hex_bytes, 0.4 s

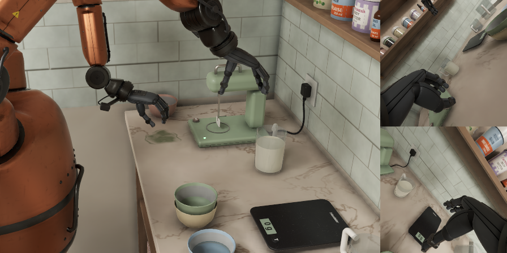R 129 481 1132, 0 100 0, 98 0 21, 81, tips 13 -10 103, 18 89 104, 3 90 105, -11 90 102. L -86 695 1382, 41 91 -4, -90 42 12, 23, tips 13 -22 104, 17 -57 105, 3 -57 105, -11 -58 102. Camera 1698, 1 46 89, 100 -1 0

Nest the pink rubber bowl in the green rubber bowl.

8008008008008008000008008008008008008008008008008008008003769447AC7D672F60CB6F800800800800800800800800800800800800
